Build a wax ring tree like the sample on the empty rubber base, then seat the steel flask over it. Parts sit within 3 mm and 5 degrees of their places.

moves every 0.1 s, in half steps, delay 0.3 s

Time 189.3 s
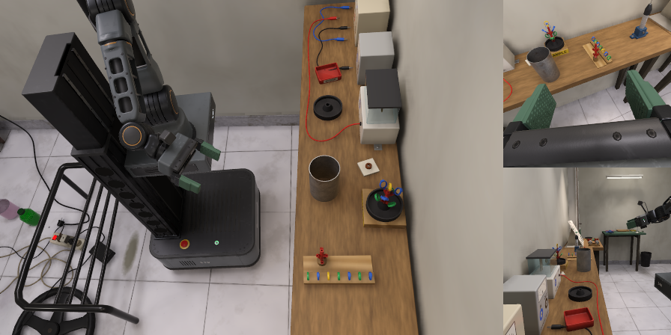C558 R443691362586532460461490409094e388636456

hold
B505500500
B518500500
B534500500
B546500500
B552500500
B550500500
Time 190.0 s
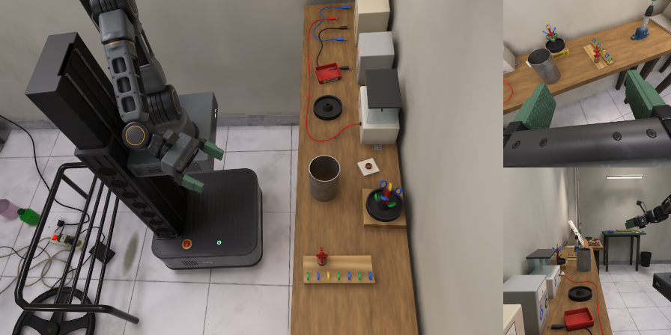C558 R447691362586532460461490409094e391636456

B541500500
B527500500
hold
hold
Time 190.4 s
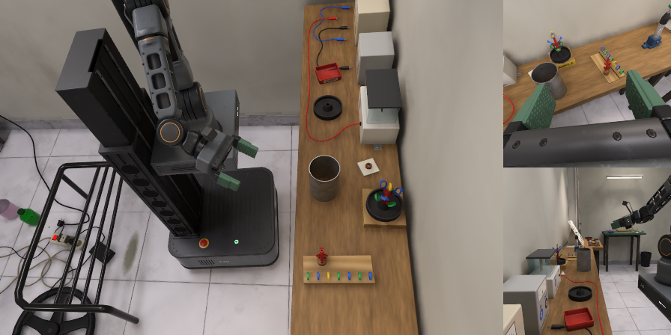C558 R471691362586532460461490409094e415636456

hold
hold
hold
hold
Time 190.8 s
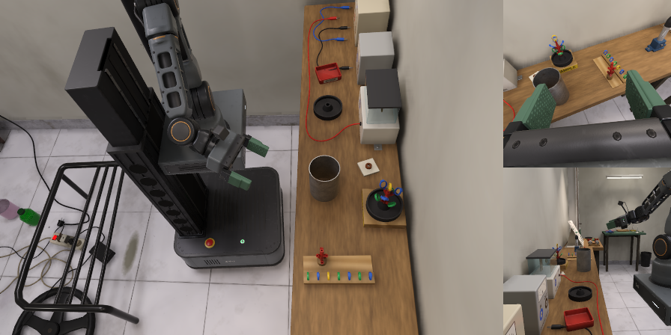C558 R473691362586532460461490409094e418636456

hold
R509506492503498501460
R516514480507496503460
R532528462516494509460
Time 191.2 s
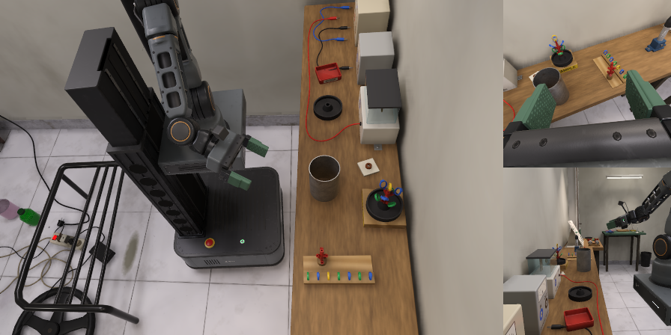C558 R473691362586532460461490409094e418636456

R544542447521494517500
R555554432525496527500
R560558424526500535500
R561558418520506537500
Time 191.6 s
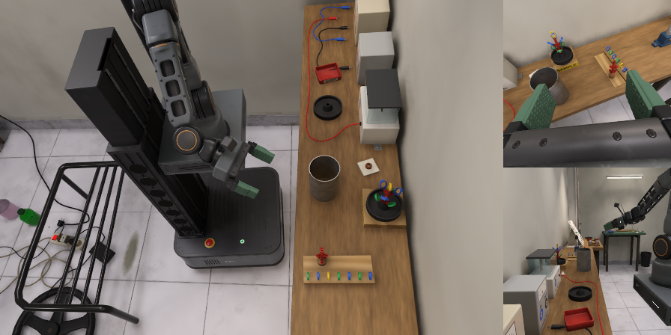C558 R479697355585541467465496406094e420634442

R559556419513510534460
R553550428507510524460
R545540438503508515462
R532528457500504507500
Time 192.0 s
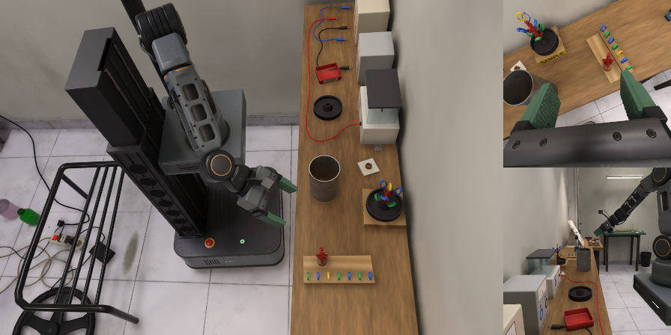C558 R492709338571565473463502407072e428636420

R521516474
R508506487
hold
hold
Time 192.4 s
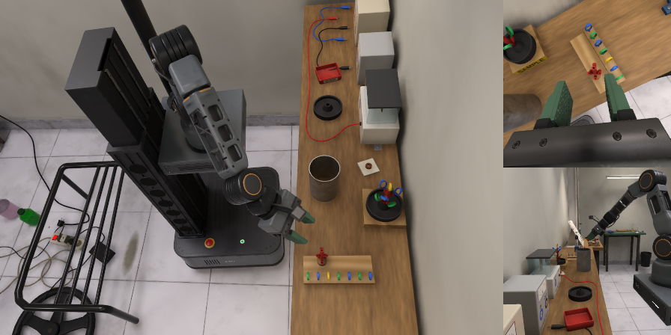C558 R500715329565571472460500409036e435640410

hold
hold
R507510496501500502500
R516522492
R526536485
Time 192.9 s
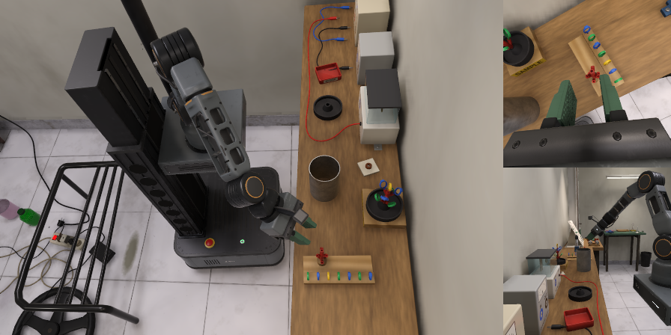C558 R500715328565570471459500409034e435641409

R530544480499502498500
R533548478
R533546481
R529536486498500501500
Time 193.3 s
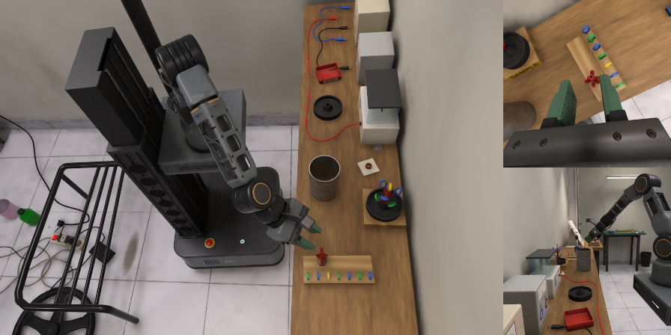C558 R504721326564571472459500409034e437643406

R522524490
R511512495
hold
hold
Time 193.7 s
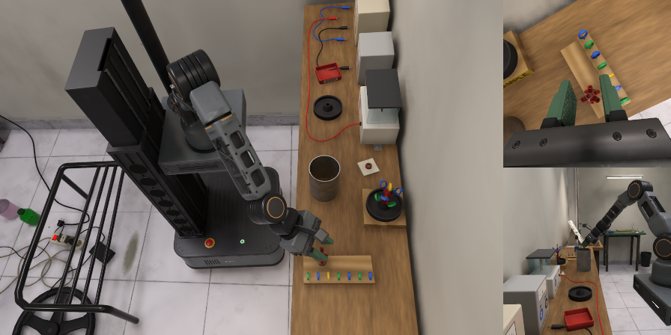C558 R511730322564571471459500409034e444649398

hold
hold
R500500500500500500474
hold
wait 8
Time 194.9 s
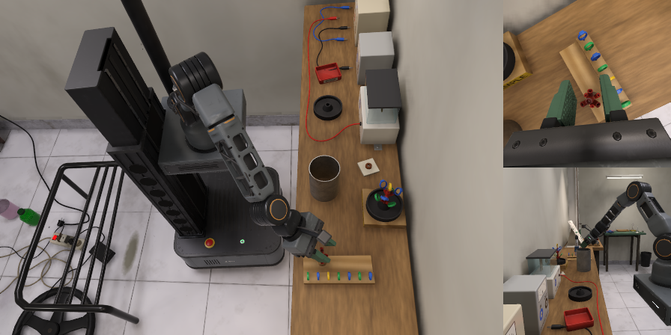C558 R511730322564571470459499409033e444649397

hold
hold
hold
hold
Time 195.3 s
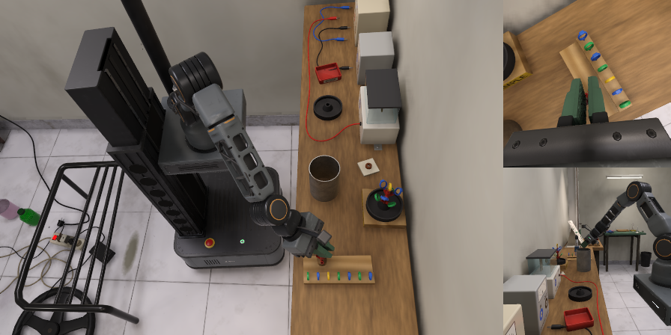C558 R511730322564571470459499409007e444649397

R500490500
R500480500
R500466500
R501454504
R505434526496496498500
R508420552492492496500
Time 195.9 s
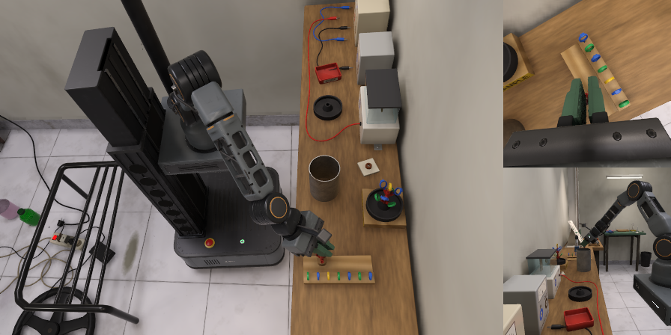C558 R511727322564571470459499409008e443648399

R513412580490490492500
R518416599490488492500
R520424612490484492500
R520434619491482494500
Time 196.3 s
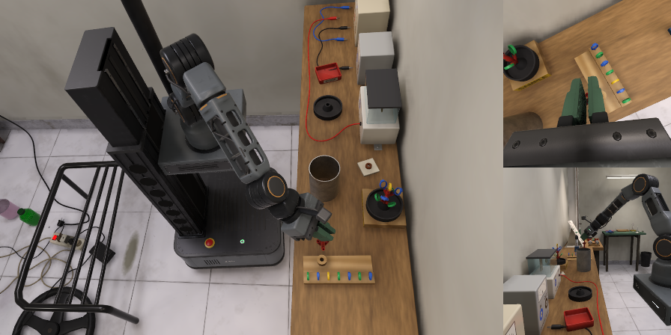C558 R512711332568567470463496407007e438641411

R520444624491480494500
R521452628493478493500
R520462631493476493500
R521472635496472493500
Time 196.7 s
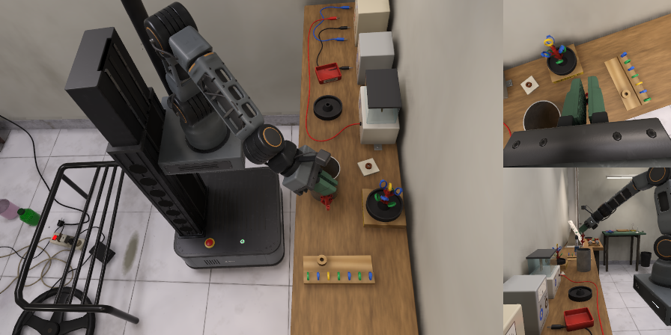C558 R516698353574562473472492404007e431636425

R522482637497470495500
R523492639498470497500
R521504640499468498500
R520514641502466499500
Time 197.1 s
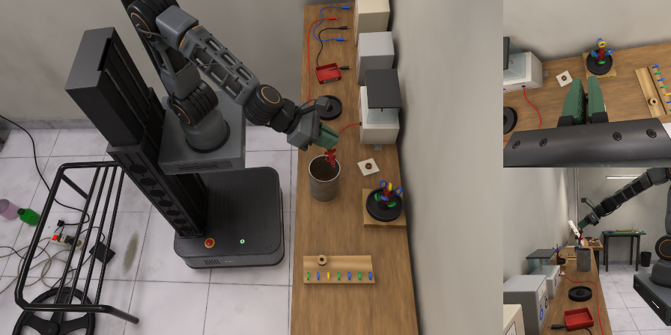C558 R520690384581557486491488401007e418634440

R519524639502464503500
R517534638503464505500
R517546633504464509500
R515556630504464514500
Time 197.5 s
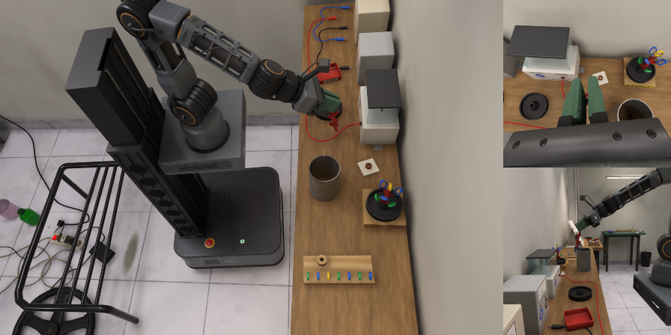C558 R524693414582557505514487402007e411634442

R514568625504466517500
R511576618503468519500
R508580598503472519500
R507578575502478521500
